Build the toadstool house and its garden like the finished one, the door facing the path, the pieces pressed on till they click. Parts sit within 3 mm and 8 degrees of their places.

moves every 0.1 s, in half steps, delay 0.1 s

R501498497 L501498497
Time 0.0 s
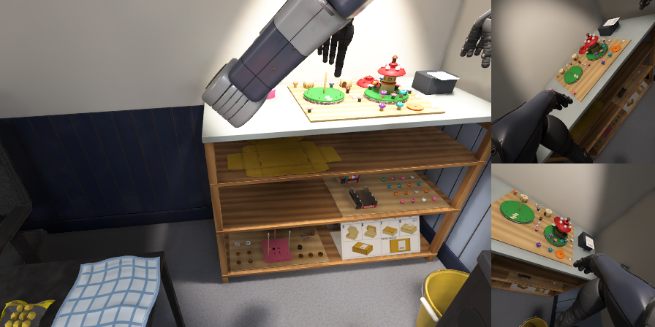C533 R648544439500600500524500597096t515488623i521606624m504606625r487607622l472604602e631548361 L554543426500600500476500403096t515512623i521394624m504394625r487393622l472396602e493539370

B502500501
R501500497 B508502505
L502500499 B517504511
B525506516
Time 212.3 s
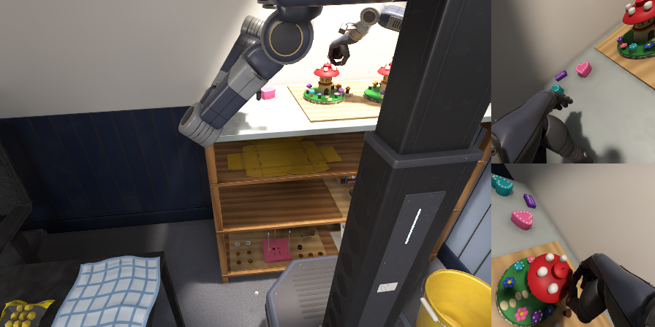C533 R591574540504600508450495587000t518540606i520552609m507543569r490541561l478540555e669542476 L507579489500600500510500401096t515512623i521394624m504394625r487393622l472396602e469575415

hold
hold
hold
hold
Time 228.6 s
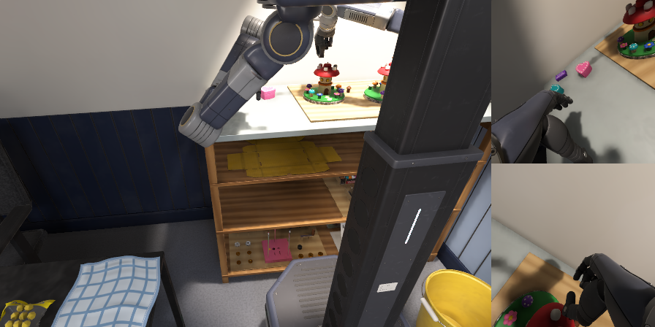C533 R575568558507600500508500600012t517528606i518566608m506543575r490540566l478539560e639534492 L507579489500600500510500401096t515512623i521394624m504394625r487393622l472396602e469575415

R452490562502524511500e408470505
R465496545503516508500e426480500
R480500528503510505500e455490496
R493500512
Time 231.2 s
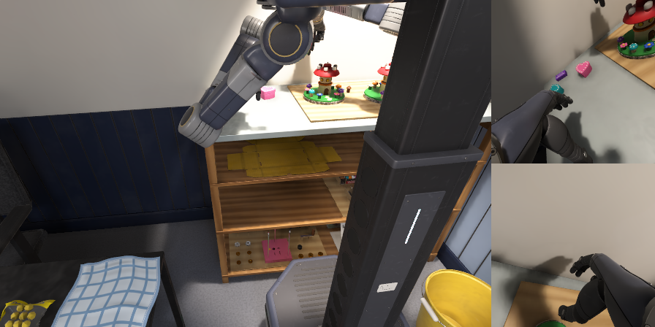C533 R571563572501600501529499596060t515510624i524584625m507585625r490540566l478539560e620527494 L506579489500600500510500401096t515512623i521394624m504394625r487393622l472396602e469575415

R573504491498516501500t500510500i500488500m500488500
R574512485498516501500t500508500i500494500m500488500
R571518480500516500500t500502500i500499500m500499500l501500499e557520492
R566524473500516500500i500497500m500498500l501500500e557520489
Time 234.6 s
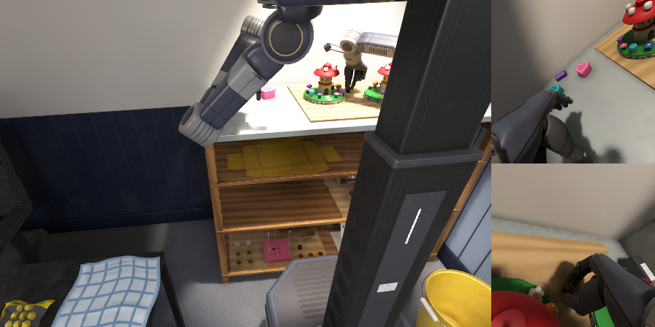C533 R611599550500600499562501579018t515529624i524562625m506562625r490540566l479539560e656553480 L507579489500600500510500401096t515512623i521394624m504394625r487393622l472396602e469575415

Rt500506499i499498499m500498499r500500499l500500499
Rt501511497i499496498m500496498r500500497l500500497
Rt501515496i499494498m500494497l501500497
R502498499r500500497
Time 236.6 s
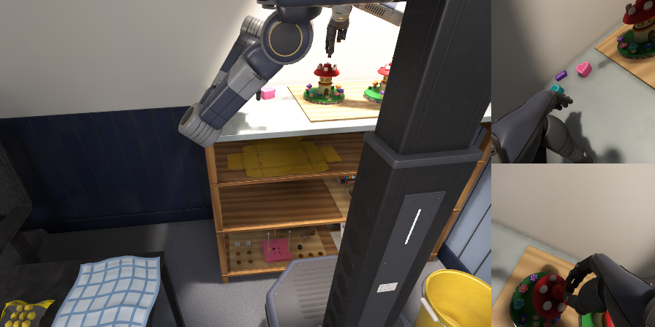C533 R581558537500600499518501598015t515531624i524560625m506560625r490542556l478542551e647534490 L506579489500600500510500401096t515512623i521394624m504394625r487393622l472396602e469575415

R503500498500500500500
hold
R502500499
R503506501
R502512503502500499500
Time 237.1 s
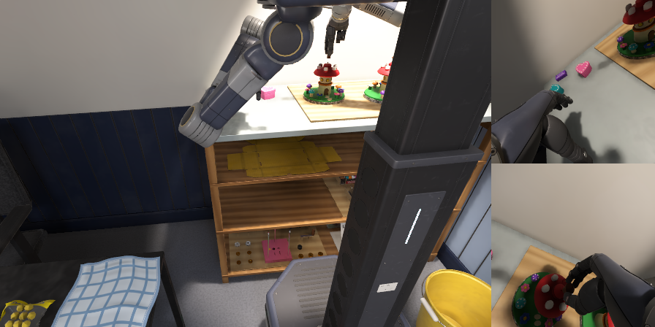C533 R581559537500600499518501598015t515531624i524560625m506560625r490542556l478542551e647534490 L507579489500600500510500401096t515512623i521394624m504394625r487393622l472396602e469575415

R502518503
R502520499
R503516498
R502510499
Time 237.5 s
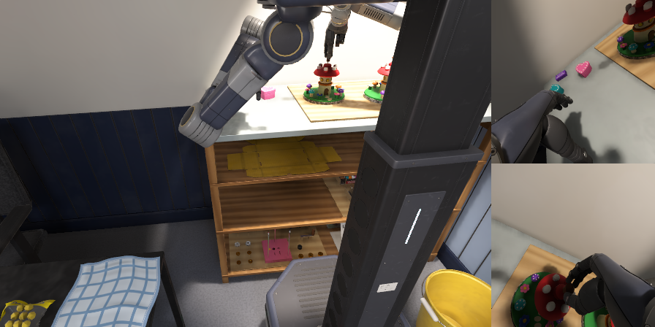C533 R581562538501600500518500598015t515531624i524560625m506560625r490542556l478542551e647536489 L507579489500600500510500401096t515512623i521394624m504394625r487393622l472396602e469575415

R502506499
hold
hold
Rt500507498i499496499m500497499
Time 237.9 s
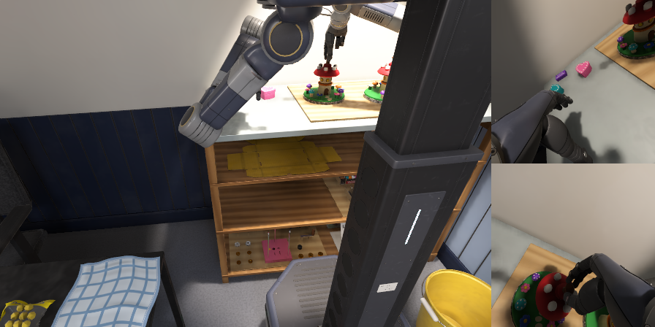C533 R581564538500600500518500598015t515531624i524560625m506560625r490542556l478542551e648537489 L507579489500600500510500401096t515512623i521394624m504394625r487393622l472396602e469575415

Rt499500500i500499500m500499500
Rt500498500i500502500m500502500
Rt500498500i500503500m500503500
Rt500497500i500504500m500504500
Rt500497500i500504500m500504500
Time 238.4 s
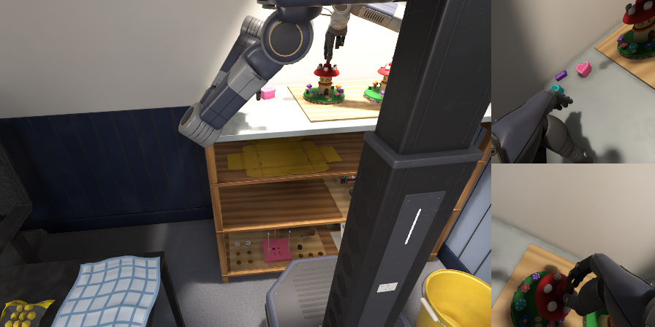C533 R581564538501600500518500598019t515528624i524562626m506561625r490542556l478542551e648537489 L507579489500600500510500401096t515512623i521394624m504394625r487393622l472396602e469575415

R501498497i500504500m500504500
Rt501500500m500503500r500498503l500499501
Rt500501500r500498506l501498505
Rm500501500r500499505l500498504
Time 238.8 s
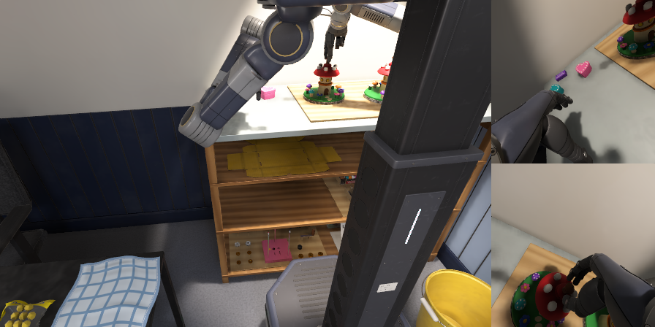C533 R581564538501600500518500598026t515525624i524567626m506566625r490542556l478542551e648537489 L507579489500600500510500401096t515512623i521394624m504394625r487393622l472396602e469575415

Rr500500503l501499506
Rr500500502
R501494497r500500502l501500504
R501486497r500500502l500500502
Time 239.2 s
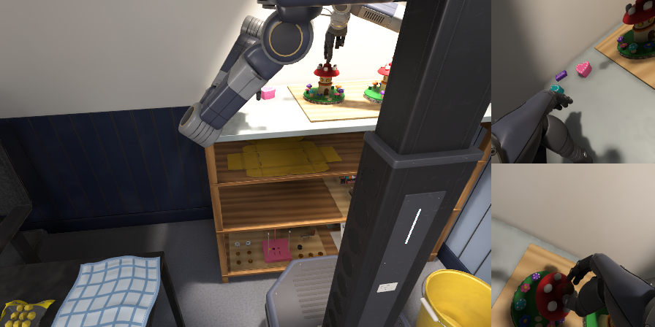C533 R581564538501600500518500598026t515526624i524567626m506567626r490541562l479539557e648537489 L507579489500600500510500401096t515512623i521394624m504394625r487393622l472396602e469575415

R502482496r500500502e499488503
R503482498r500500502e504484502
R502484499t500505500i500494500m500495500r500500502
R501490497
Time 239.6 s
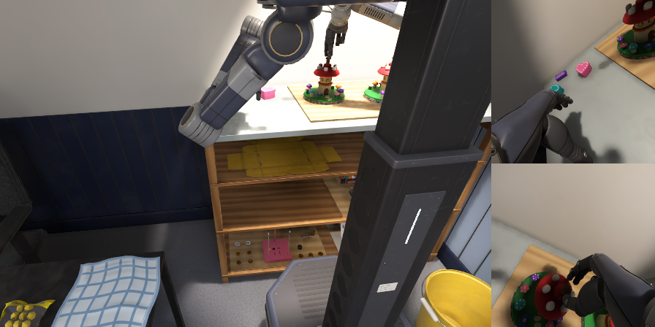C533 R581561538501600500518500598026t515526624i524567626m506567626r490540565l478539559e648535490 L507579489500600500510500401096t515512623i521394624m504394625r487393622l472396602e469575415

R501494497t500505500i500494500m500494500
Rt500504500i500494500m500494500
Rt500504500i500494500m500494500
Rt500504500i500494500m500494500
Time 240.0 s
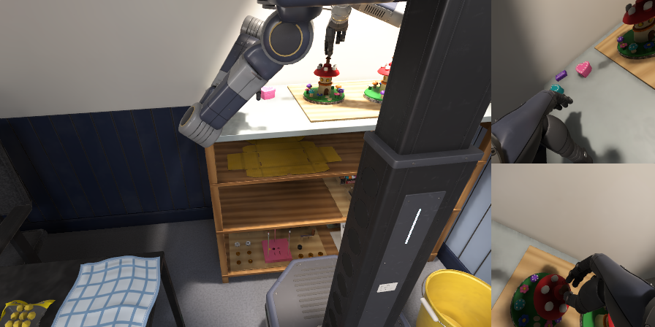C533 R581559538501600500518500598014t515532624i524560626m506561626r490540566l478539559e647534490 L507579489500600500510500401096t515512623i521394624m504394625r487393622l472396602e469575415

R502500499t500504500i500493500m500494500
Rt500505500i500494500m500494500
R502504496t500505500
R502510496t500505500
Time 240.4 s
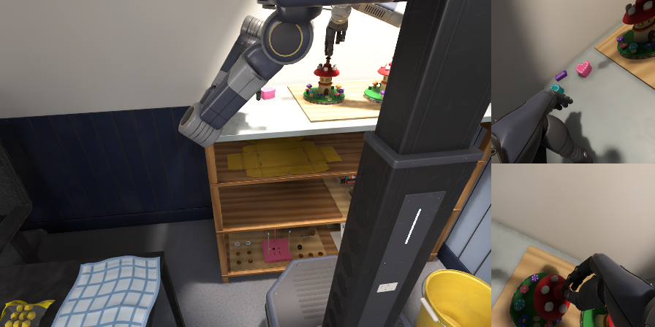C533 R581560538501600500518500598001t515537624i524553626m506553626r490540566l478539559e647534490 L507579489500600500510500401096t515512623i521394624m504394625r487393622l472396602e469575415

R502514499t500505500
R501516497t500507497i498494498m500496498r500500499
R501520497l501500499
R500524500r500500498
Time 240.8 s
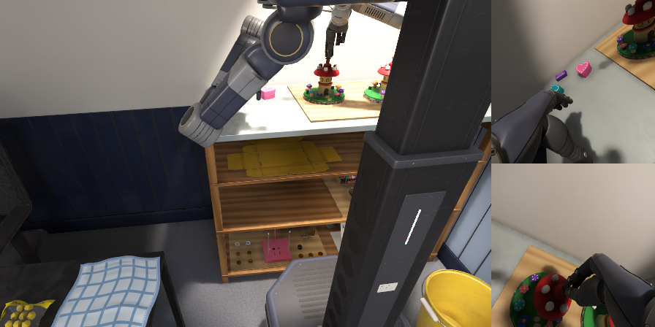C533 R581561538500600501518499598000t515540625i524550626m506550625r490540566l478539559e648535489 L507579488500600500510500401096t515512623i521394624m504394625r487393622l472396602e469575415

R499526498l500500498
hold
hold
R501510497497500499500 L502496496496502498500
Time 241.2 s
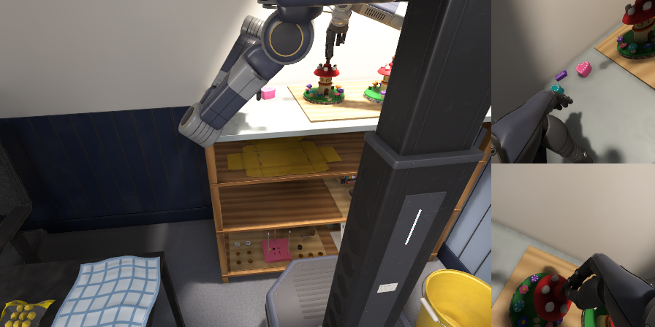C533 R581561538500600502518498598000t515539624i524548625m506549624r490540564l479539558e648536489 L507579488500600500510500401096t515512623i521394624m504394625r487393622l472396602e469575415

R502498499500500500500t501506499i499497499m500499500 L503490491492506495500
R503492498t500502500i500499500 L505480482487512492500
R508486495500502500500t500499500i500501500m500501500 L509470473481518486500e469462515
R526484485497504499500t500498500i500504501m500503500 L511466469477522486500e452440515
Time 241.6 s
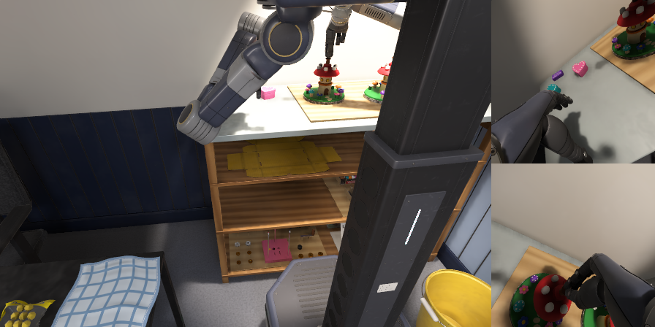C533 R581561538500600501518498598000t515539624i523547625m506548624r490540564l478539557e648536489 L507577486504600494505494400096t515512623i521394624m504394625r487393622l472396602e467573417

R545488473494508502500t500493500i501511501m500508500l500500501 L511466466474522486500e448428512
R569490462489512502500t500487500i502518502m500516501r500500501e550500482 L515466464474522486500e453424509
R585492454486514504500t500491500i501518501r500500502l500500502e572480472 L516466466472522487500e459424510
R591494450486516504500i500512500m500510501e587458462 L514466467471522488500e465422513
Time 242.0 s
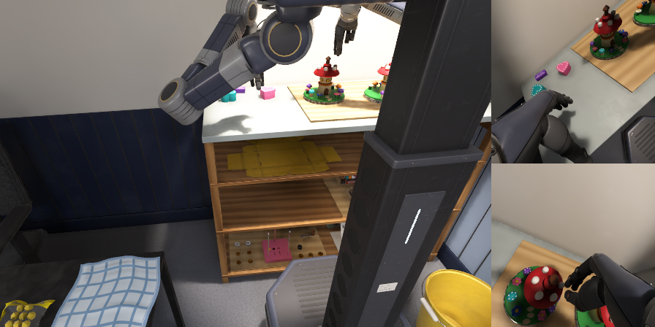C533 R591558533499600497524503597008t515533624i523555626m506556624r490540564l478539558e655535487 L510569479511596474487475404096t515512623i521394624m504394625r487393622l472396602e456558420

R595496448486516504500e590448451 L514466467472524490500e470420512
R593496449484516505500e588444440 L514468467472524490500e477422513
R593496449484516505500l501500500e584440431 L514468467471522493500e484426515
R593496449484516505500e576444419 L514470467472520494500e491432520
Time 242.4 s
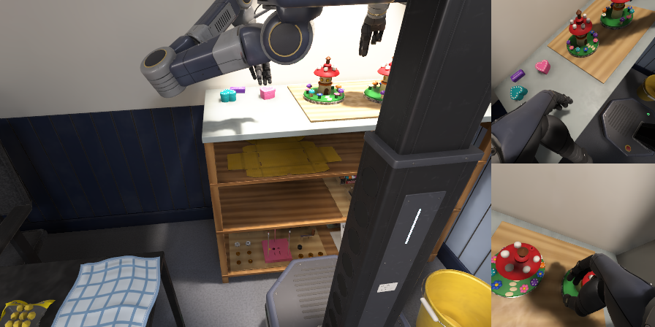C533 R611557522494599487535514593024t515527624i524566626m506566625r490540566l478539559e675525476 L513562471512587452468457416096t515512623i521394624m504394625r487393622l472396602e450540422

R593496449484516505500e570454416 L514474470475518495500e494442520
R593496449486516507500e559468411 L509480477481514496500e497458517
R593496449486516507500e552490411 L506488487489508498500e499472513
R591496450487516506500e542492408 L503494493494504499500e502486506
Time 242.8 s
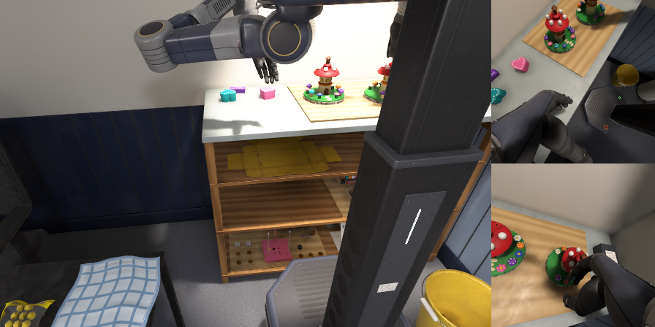C533 R631556510487596477545527585024t515527624i524566626m506566626r490540566l479539559e691515456 L515556464507576435455444430096t515512623i521394624m504394625r487393622l472396602e448527426

R591496450487516506500e534486406
R593496449487516509500e525494407
R593496449487516509500e520510413
R593494449488516508500e512514420
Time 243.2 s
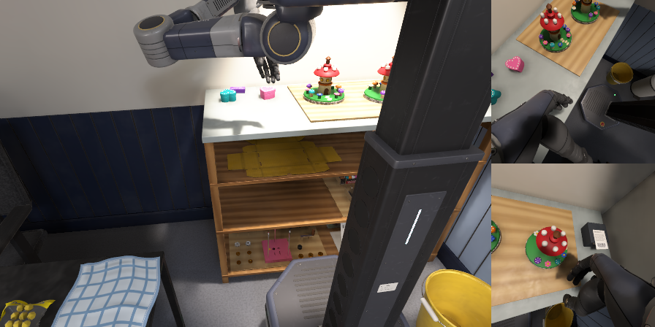C533 R652556498478593469554538576024t515527624i524566626m506566626r490540566l479539559e699513434 L515555463506574433454442433096t515512623i521394624m504394625r487393622l472396602e448526427

R593496449488516508500e507512424
R592498447488516510500e502510430
R590498448488514510500e499510436
R585498451489514509500e497508447
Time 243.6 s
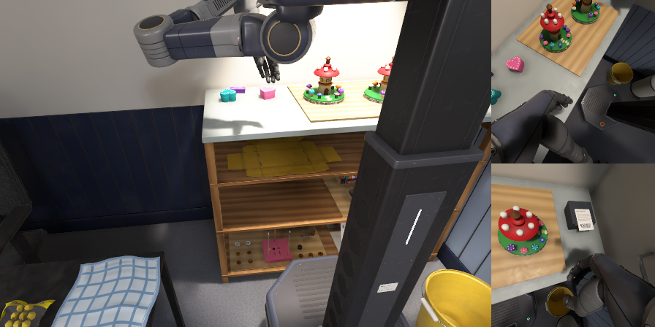C533 R672555487467587465559548564024t515527624i524566626m506566626r490540566l479539559e700516416 L516555463506574433454443432096t515512623i521394624m504394625r487393622l472396602e448525427

R577498457491514508500e495502460
R557500467493510504500
R533502478497506502500
R514502488
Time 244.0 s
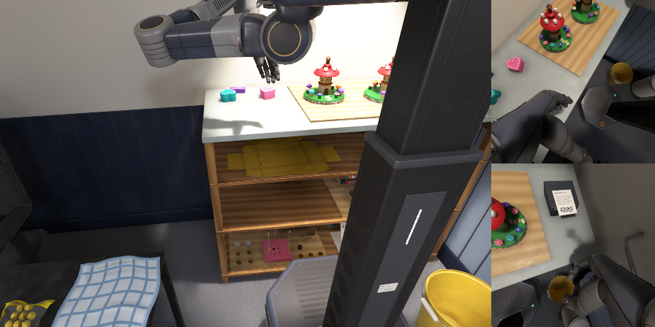C533 R689554478458582463561557555024t515527624i524566626m506566626r490540566l479539559e700518406 L516555463506574433454443432096t515512623i521394624m504394625r487393622l472396602e448526427

hold
hold
hold
hold
R497498499 L499500496
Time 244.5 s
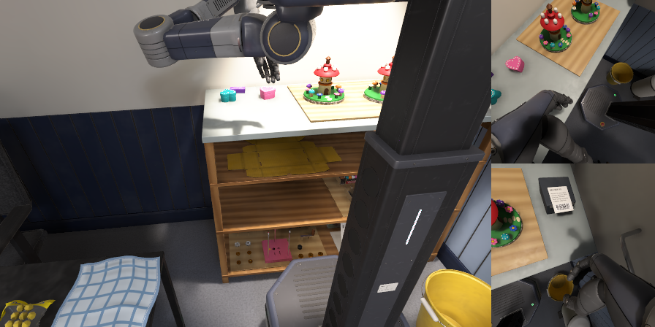C533 R691555476457582463562557554024t515527624i524566626m506566626r490540566l479539559e699518405 L516555464506574433454443432096t515512623i521394624m504394625r487393622l472396602e448526427

hold
L499500496
R498498497
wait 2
B498500500
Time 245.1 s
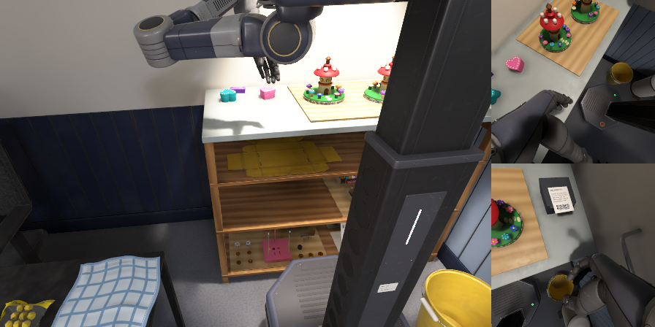C533 R690555476457582462562557554024t515527624i524566626m506566626r490540566l479539559e699518405 L516555463506574433454443432096t515512623i521394624m504394625r487393622l472396602e448526426

B491500500
B480500500
R499498491500500500500 B470500500
R501496487 B461500500
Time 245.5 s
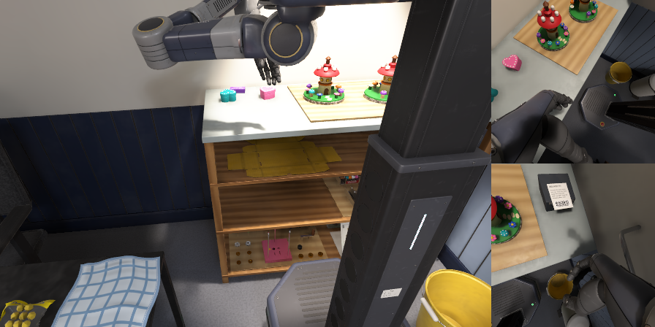C533 R691555472457582462562557554024t515527624i524566626m506566626r490540566l479539559e700518401 L516555458506574433454442433096t515512623i521394624m504394625r487393622l472396602e449526422

B453500500
B447500500
B442500500
B438500500
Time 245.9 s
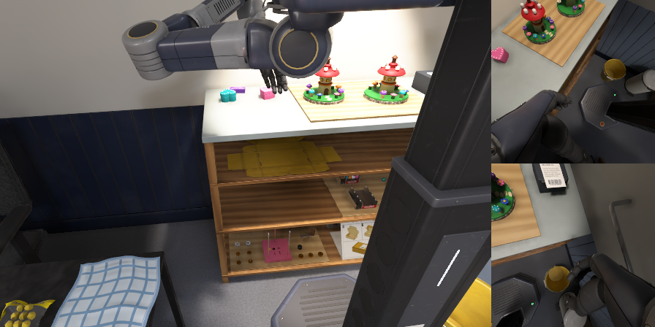C533 R693555449457582462562557554024t515527624i524566626m506566626r490540566l479539559e702518381 L518555435506574433454443432096t515512623i521394624m504394625r487393622l472396602e451526402

B435500500
B434500500
B435500500
B438500500
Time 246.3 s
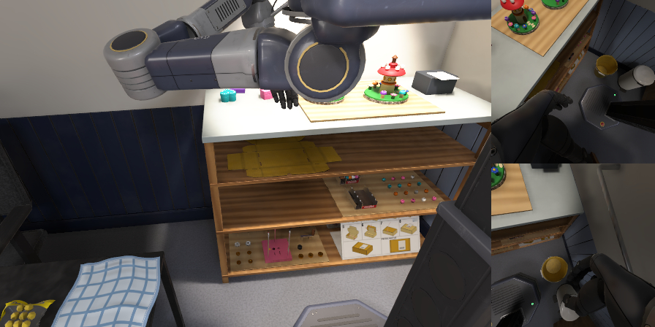C533 R696555419457582462562557554024t515527624i524566626m506566626r490540566l479539559e705518352 L522555406506574433454443432096t515512623i521394624m504394625r487393622l472396602e454526373

B441500500
B446500500
B453500500
B462500500
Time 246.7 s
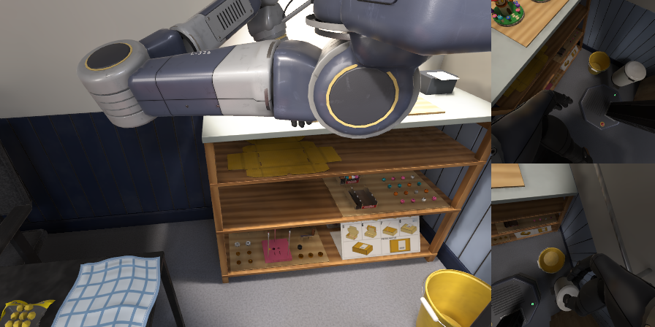C533 R699555394457582462562557554024t515527624i524566626m506566626r490540566l479539559e708518326 L524555380506574433454443432096t515512623i521394624m504394625r487393622l472396602e457526347

B470500500
B479500500
B489500500
hold
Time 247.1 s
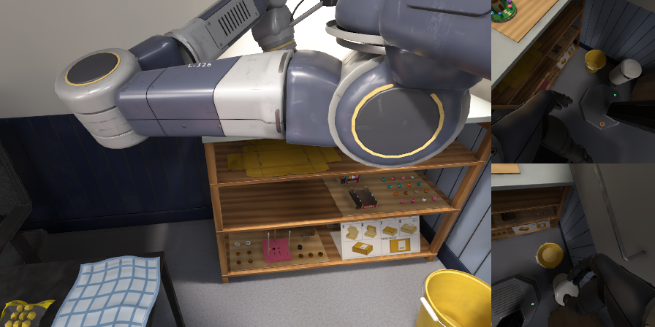C533 R700555382457582462562557554024t515527624i524566626m506566626r490540566l479539559e709518312 L526555368506574433454443432096t515512623i521394624m504394625r487393622l472396602e458526333

hold
hold
hold
hold
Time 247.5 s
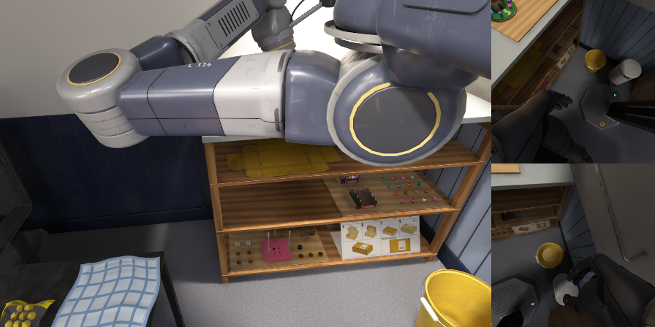C533 R700555383457582462562557554024t515527624i524566626m506566626r490540566l479539559e709518312 L525555370506574433454442433096t515512623i521394624m504394625r487393622l472396602e458526332

hold
hold
hold
hold
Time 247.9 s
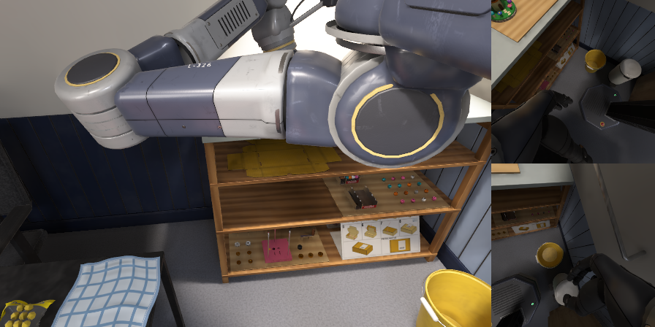C533 R700555382457582462562557554024t515527624i524566626m506566626r490540566l479539559e709518311 L525555369506574433454443432096t515512623i521394624m504394625r487393622l472396602e458526332

hold
R492504498502496499500 L498504501503502501500e500494500
R478514500504490499500 L499510506507504503500e499484498
R463526502508480497500 L499520513510506505500e499480498
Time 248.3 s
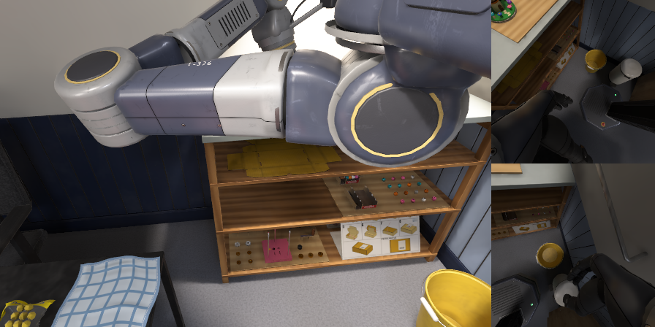C533 R699556382458582462561557556024t515527624i524566626m506566626r490540566l479539559e709518311 L525556369505575434453443432096t515512623i521394624m504394625r487393622l472396602e458525332

R448536505511472495500e501516497 L500530522515506505500e501492504
R439542506512468497500e498534497 L500538529519510507500e501506509
R436546508513468498500e499550503 L497542533523512509500
R436548508514466500500e497548502 L497546535524512508500
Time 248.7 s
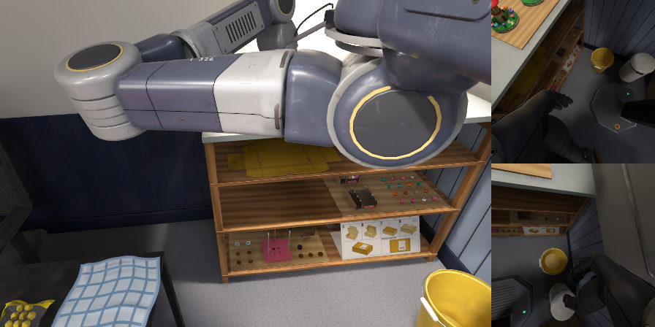C533 R688564384469587461548550572024t515527624i524566626m506566626r490540566l479539559e709524310 L525563376497582443452449429096t515512623i521394624m504394625r487393622l472396602e458523333

R437546506514466500500e496540501 L499546534524512508500
R437546506514466500500e496538501 L497546533524512508500
R435548507516466502500e493544504 L497548533526512507500
R436548508515466505500e492544505 L497548535525512505500
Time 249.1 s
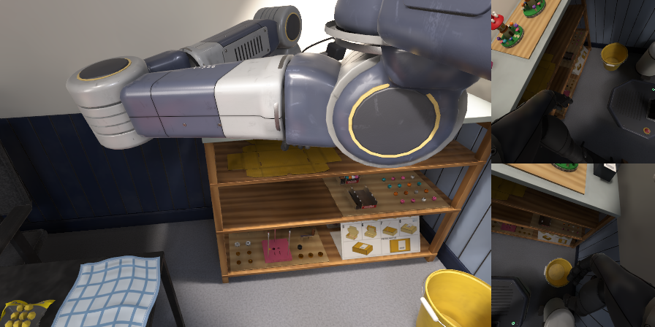C533 R674576386479591463527541587024t515527624i524566626m506566626r490540566l479539559e708533311 L524574385487591460447460425096t515512623i521394624m504394625r487393622l472396602e459527334

R438548507515466505500 L497548535525514505500
R437546506515466505500 L499548534525514505500
R437546506513466506500 L497546533525512505500
R439548506512466507500 L496546534525512505500
